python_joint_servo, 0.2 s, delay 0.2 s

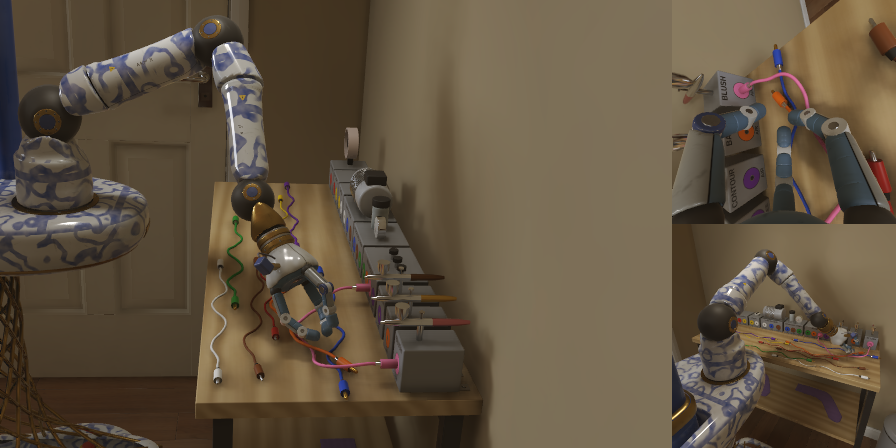R joints -7 60 -45 111 -12 -21 -120, 546 -362 49, 45 -61 -65, -39 53 -76, 24, tips 0 -32 146, 12 7 147, -12 7 146. Torso joints 532. Base. Camera 405 -1501 660, 13 93 -35, 99 -11 6
arm.servo_j([-0.114, 1.045, -0.792, 1.929, -0.215, -0.362, -2.089])
arm.gripper.move(0.024)
arm.move_thumb(0.000, -0.032, 0.146)
arm.move_index(0.012, 0.007, 0.147)
arm.move_middle(-0.012, 0.007, 0.146)
torso.move(0.532)
base.move(0.000, 0.000, 0.000)

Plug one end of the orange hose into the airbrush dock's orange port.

arm.servo_j([-0.008, 1.109, -0.750, 1.759, -0.256, -0.313, -2.066])
arm.gripper.move(0.023)
